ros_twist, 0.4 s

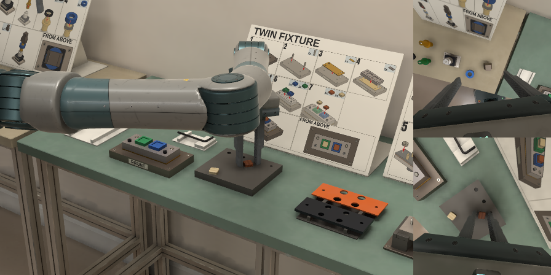R 345 -662 33, 0 0 -100, 40 -91 -1, 33. L 672 37 284, 0 0 -100, 0 -100 0, 128. Camera -1098 -820 817, 88 16 -45, 17 -98 -1

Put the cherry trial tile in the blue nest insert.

right_twist: {linear: {x: 0.001, y: -0.001, z: 0.030}, angular: {x: 0.00, y: 0.00, z: 0.00}}
right_gripper: {position: 0.000}
left_twist: {linear: {x: 0.000, y: 0.000, z: 0.000}, angular: {x: 0.00, y: 0.00, z: 0.00}}
left_gripper: {position: 0.128}
